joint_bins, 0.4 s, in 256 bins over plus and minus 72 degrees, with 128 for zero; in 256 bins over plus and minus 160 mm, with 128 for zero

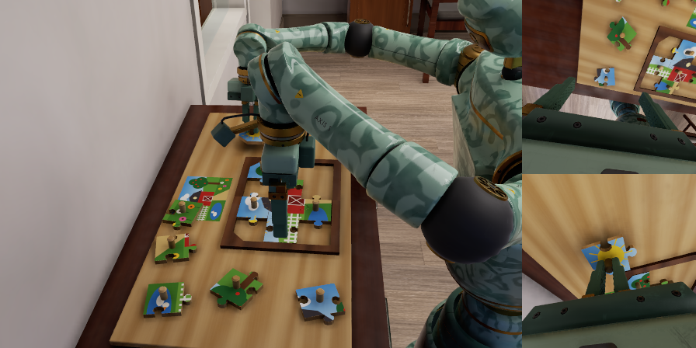R joints 102 37 -84 69 -115 108 92, 615 -233 983, 1 23 -97, -100 8 0, 13. L joints 142 50 -106 96 164 -130 92, 475 285 1151, 0 0 -100, 0 -100 0, 110. Torso joints 264. Base. Camera 399 927 1655, 14 -81 -57, -99 -14 -5

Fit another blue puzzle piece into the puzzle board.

131 116 131 133 127 130 145 1 128 128 128 128 128 128 128 255 128 128 128 128
